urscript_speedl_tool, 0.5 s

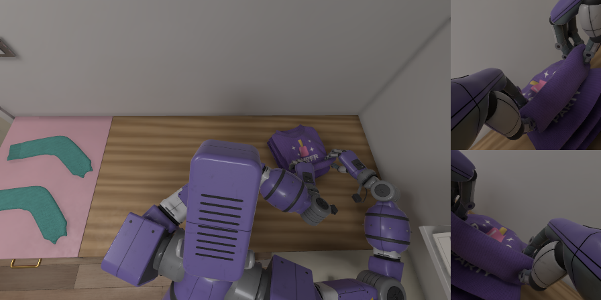R 441 801 368, -25 87 42, -30 -48 82, 5, tips 12 38 123, 22 58 125, 4 58 126, -12 51 122. L 304 801 325, -6 89 46, -12 45 -89, 4, tips 17 -39 123, 20 -59 125, 4 -57 125, -12 -53 122. Base. Camera 903, 3 89 46, 100 -3 0

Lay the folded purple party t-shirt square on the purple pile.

speedl(in_tool([0.000, -0.012, 0.010, 0.06, 0.00, 0.00]), a=5) # right
rq_move(255) # right
set_thumb([0.000, 0.000, 0.000]) # right
set_index([0.000, 0.000, 0.000]) # right
set_middle([0.000, 0.000, 0.000]) # right
set_ring([0.000, 0.000, 0.000]) # right
speedl(in_tool([0.002, 0.010, 0.012, -0.07, 0.02, 0.00]), a=5) # left
rq_move(255) # left
set_thumb([0.000, 0.000, 0.000]) # left
set_index([0.000, 0.000, 0.000]) # left
set_middle([0.000, 0.000, 0.000]) # left
set_ring([0.000, 0.000, 0.000]) # left
set_base([0.000, 0.000, 0.000])
